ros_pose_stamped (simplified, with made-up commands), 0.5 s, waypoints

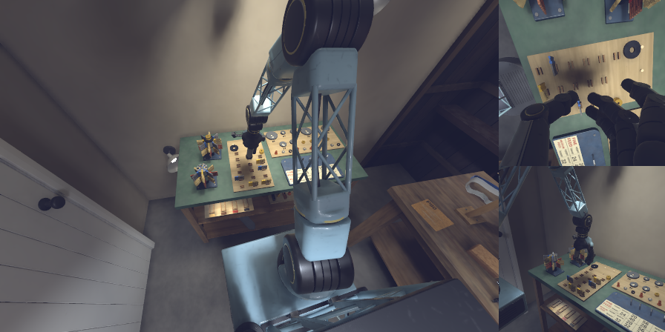R 661 10 164, 12 9 -99, 94 -33 8, 16, tips 0 -19 176, 30 79 178, 0 21 178, -30 19 178. Camera 12 184 904, 60 -16 -79, -26 -97 0
pose: {position: {x: 0.6609, y: 0.0103, z: 0.1638}, orientation: {x: -0.811, y: -0.580, z: -0.074, w: 0.004}}
gripper: {position: 0.0161}
thumb: {thumb_x: 0.0000, thumb_y: -0.0189, thumb_z: 0.1761}
index: {index_x: 0.0303, index_y: 0.0786, index_z: 0.1780}
middle: {middle_x: 0.0000, middle_y: 0.0206, middle_z: 0.1776}
ring: {ring_x: -0.0303, ring_y: 0.0187, ring_z: 0.1782}

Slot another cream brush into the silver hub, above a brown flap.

pose: {position: {x: 0.6873, y: -0.0852, z: 0.0702}, orientation: {x: -0.741, y: -0.667, z: -0.075, w: 0.010}}
gripper: {position: 0.0164}
thumb: {thumb_x: 0.0000, thumb_y: -0.0196, thumb_z: 0.1761}
index: {index_x: 0.0303, index_y: 0.0782, index_z: 0.1779}
middle: {middle_x: 0.0000, middle_y: 0.0205, middle_z: 0.1777}
ring: {ring_x: -0.0303, ring_y: 0.0190, ring_z: 0.1782}
